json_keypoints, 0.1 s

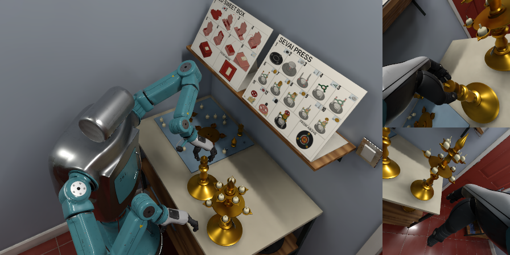R 461 -194 248, 0 0 -100, 90 43 0, 96, tips 15 -12 123, 21 106 124, 4 106 125. L 449 170 227, 0 0 -100, -94 -34 0, 35, tips 15 -22 124, 24 -71 125, 6 -72 125. Base. Camera 697 -719 1347, -23 67 -71, 95 32 -1
{"right": {"points": [461.7, -193.6, 368.0, 409.1, -219.0, 248.2, 513.8, -169.0, 247.8], "thumb": [15.0, -12.0, 123.1], "index": [21.2, 105.6, 124.3], "middle": [4.1, 106.3, 125.3]}, "left": {"points": [448.6, 170.2, 346.5, 423.0, 160.4, 226.5, 474.3, 178.9, 226.5], "thumb": [15.4, -21.9, 124.3], "index": [24.1, -71.4, 125.4], "middle": [5.9, -71.6, 125.1]}, "base": [0.0, 0.0, 0.000]}

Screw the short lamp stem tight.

{"right": {"points": [461.7, -193.9, 368.0, 409.2, -219.2, 248.2, 513.8, -169.2, 247.8]}, "left": {"points": [448.8, 169.8, 346.0, 425.9, 162.0, 226.0, 471.4, 177.5, 226.0], "thumb": [15.4, -25.9, 124.3], "index": [24.0, -67.4, 125.3], "middle": [6.9, -67.6, 125.1]}, "base": [0.1, 0.0, 0.000]}
